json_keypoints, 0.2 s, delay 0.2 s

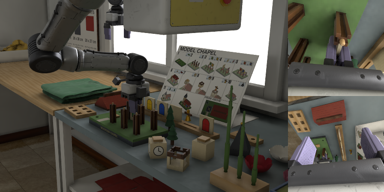R 640 -200 309, 0 0 -100, 0 -100 0, 94. L 283 -39 72, 0 0 -100, -1 -100 0, 5. Base. Camera -730 705 459, 76 -59 -26, -61 -79 1
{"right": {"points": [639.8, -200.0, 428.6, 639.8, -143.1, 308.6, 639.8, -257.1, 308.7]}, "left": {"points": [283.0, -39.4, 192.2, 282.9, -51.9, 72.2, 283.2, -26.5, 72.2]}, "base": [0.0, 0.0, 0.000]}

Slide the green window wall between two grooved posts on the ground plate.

{"right": {"points": [640.0, -199.7, 429.0, 640.0, -142.8, 309.0, 640.0, -256.8, 309.1]}, "left": {"points": [283.2, -39.4, 192.2, 282.8, -57.9, 72.1, 283.2, -20.5, 72.2]}, "base": [0.2, 0.0, 0.000]}
